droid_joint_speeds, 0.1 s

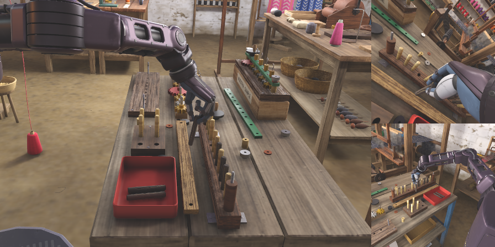R joints 110 57 -121 92 -106 59 -118, 559 -315 126, -12 5 -99, 93 -35 -13, 4, tips 13 31 104, 20 47 105, 5 47 105, -8 34 50, -18 33 45. Torso joints 611. Base. Camera 218 -1013 482, 37 82 -43, 92 -39 5

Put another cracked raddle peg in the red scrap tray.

[0.07, 0.37, 0.02, -0.07, 0.62, 0.45, -0.58, 1.00, 0.000, 0.005, -0.010, 0.000, 0.000, 0.000, 0.000, 0.000, 0.000, 0.001, 0.008, -0.016, -0.004, 0.010, -0.006, 0.000, 0.000, 0.000, 0.00]
